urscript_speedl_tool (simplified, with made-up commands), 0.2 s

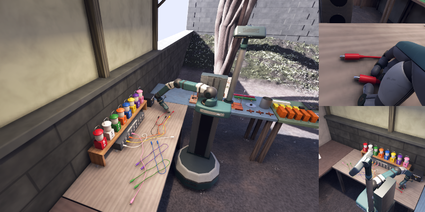R 125 993 1552, 37 91 15, 39 -1 -92, 11, tips 17 28 106, 18 63 107, 6 44 73. Base. Camera 1752, 1 51 86, 100 -2 0

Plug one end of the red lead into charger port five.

speedl(in_tool([-0.005, -0.001, 0.016, 0.00, 0.00, 0.00]), a=5)
rq_move(235)
set_thumb([0.000, 0.006, 0.000])
set_index([-0.003, 0.005, 0.002])
set_middle([0.000, 0.000, 0.000])
set_base([0.000, 0.000, 0.00])
